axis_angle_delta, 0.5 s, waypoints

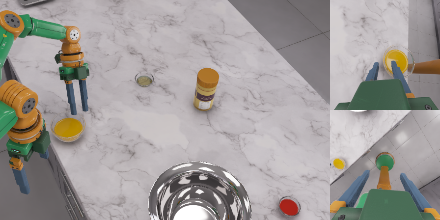R 278 25 348, 0 0 -100, 0 -100 0, 80. L 199 422 67, 29 -50 -82, -52 -80 30, 32. Camera 627 -453 1227, -12 63 -77, 96 27 7

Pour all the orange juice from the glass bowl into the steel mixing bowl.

right position: 0.0 -0.1 0.0
left position: 0.8 -1.3 -2.1; rotation: 0.99 -0.11 -0.03 0.1
